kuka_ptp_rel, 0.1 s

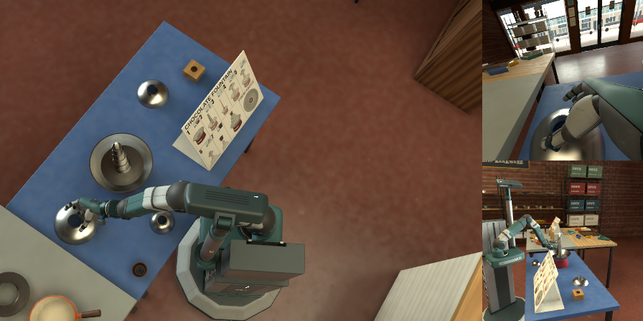R joints -87 49 104 -34 65, 55 678 84, -52 59 -62, 75 66 0, 58, tips 15 -3 124, 15 97 125, 6 43 74. Torso joints 541. Base. Camera -314 287 2131, 30 -11 -95, 5 -99 13

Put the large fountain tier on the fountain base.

PTP_REL {A1 -0.04, A2 1.38, A3 -0.55, A4 -0.81, A5 0.02}
GRIP(53.7)
SET_thumb({thumb_x 0.8, thumb_y 5.0, thumb_z 0.4})
SET_index({index_x 0.9, index_y -3.3, index_z 0.0})
